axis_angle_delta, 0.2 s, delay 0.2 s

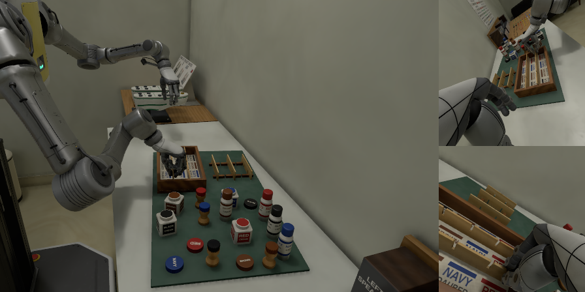R 510 -122 71, 3 1 -100, 97 -25 2, 0, tips 17 41 134, 26 55 136, 7 57 135, -12 42 66. L 573 310 211, 0 0 -100, -34 94 0, 60, tips 12 -13 134, 26 -89 136, 7 -89 135, -11 -44 71. Base. Camera 310 -1050 636, 33 84 -43, 94 -34 7

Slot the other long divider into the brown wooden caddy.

right position: 0.0 0.1 -1.2; thumb: 0.0 2.1 -0.9; index: -0.2 -0.6 -0.2; middle: -0.1 -0.7 -0.2; ring: 0.0 0.0 0.0
left position: 0.0 0.0 0.0; gripper: 6.0; thumb: 0.0 0.0 0.0; index: 0.0 0.0 0.0; middle: 0.0 0.0 0.0; ring: 0.0 0.0 0.0
base: 0.0 0.0 0.0
